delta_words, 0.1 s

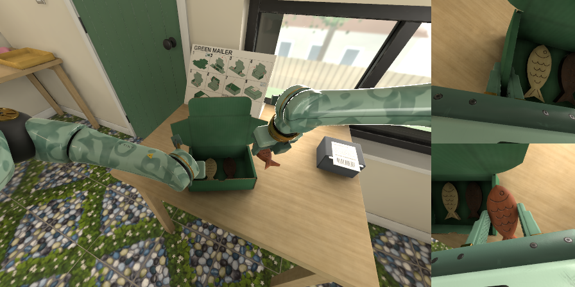R 146 374 339, -8 94 34, 97 -1 26, 47. L -89 470 328, -3 82 57, 100 0 4, 9. Base. Head 0 46. Camera 506, 0 72 70, 100 0 0

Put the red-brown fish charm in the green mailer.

R left 65 down 8 away 9 cw 9 close 10 L left 1 down 2 tipaway 0 close 9 E499501
